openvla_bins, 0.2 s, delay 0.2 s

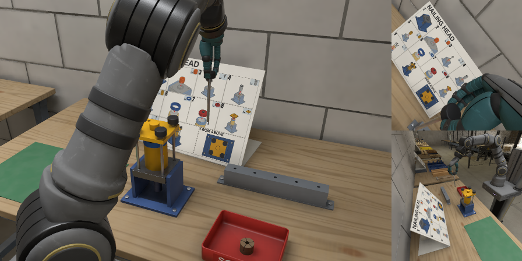R 32 -132 833, -2 91 40, 29 -38 88, 20, tips 13 22 104, 20 55 106, 5 55 105. Base. Camera 605, 0 -88 -47

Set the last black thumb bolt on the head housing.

107 121 128 127 129 129 17 128 128 128 128 128 128 128 128 128 128 128 128
